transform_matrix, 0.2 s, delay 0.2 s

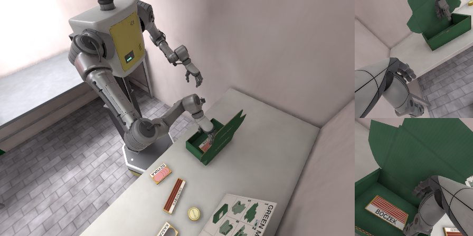R 588 -116 929, 2 -1 -100, 90 -44 2, 80, tips 11 3 134, 25 100 136, 7 99 135, -12 100 131. L 371 274 961, 0 0 -100, -97 26 0, 69, tips 12 -8 134, 25 -93 135, 7 -94 136, -11 -94 131. Base. Camera 655 -649 1723, -27 58 -77, 93 37 -5
right matrix: 0.439 0.898 0.016 0.588 0.898 -0.439 -0.007 -0.116 0.001 0.018 -1.000 0.929; gripper: 0.080; thumb: 0.011 0.003 0.134; index: 0.025 0.100 0.136; middle: 0.007 0.099 0.135; ring: -0.012 0.100 0.131
left matrix: -0.257 -0.966 -0.003 0.371 -0.966 0.257 -0.001 0.274 0.002 0.003 -1.000 0.961; gripper: 0.069; thumb: 0.012 -0.008 0.134; index: 0.025 -0.093 0.135; middle: 0.007 -0.094 0.136; ring: -0.011 -0.094 0.131
base: 0.000 0.000 0.000

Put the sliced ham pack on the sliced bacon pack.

right matrix: 0.451 0.892 0.014 0.530 0.892 -0.451 -0.008 -0.197 -0.001 0.016 -1.000 0.932; gripper: 0.097; thumb: 0.010 -0.005 0.134; index: 0.025 0.108 0.136; middle: 0.007 0.108 0.135; ring: -0.012 0.108 0.131
left matrix: -0.257 -0.966 -0.002 0.371 -0.966 0.257 0.001 0.273 0.000 0.003 -1.000 0.961; index: 0.025 -0.092 0.135; ring: -0.011 -0.095 0.131
